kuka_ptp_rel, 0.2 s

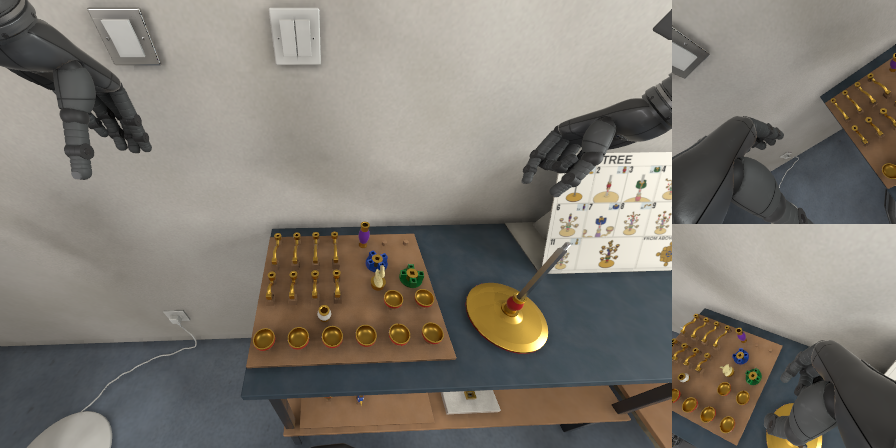R joints 124 76 -97 92 114 -83 32, 442 -361 338, -28 48 -83, 95 3 -30, 26, tips 15 18 125, 15 75 126, 6 43 74, -10 40 66, -21 39 60. L joints 111 48 -64 98 89 -113 49, 445 242 408, -26 0 -97, -97 0 26, 96, tips 15 12 123, 21 -106 124, 4 -106 125, -13 -107 122, -28 -104 102. Torso joints 251. Base. Head -5 39. Camera 116 -8 584, 72 -6 -69, -8 -100 1

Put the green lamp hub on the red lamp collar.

R: PTP_REL {A1 -1.97, A2 1.72, A3 -1.49, A4 11.01, A5 -10.23, A6 8.64, A7 17.90}
R: GRIP(26.0)
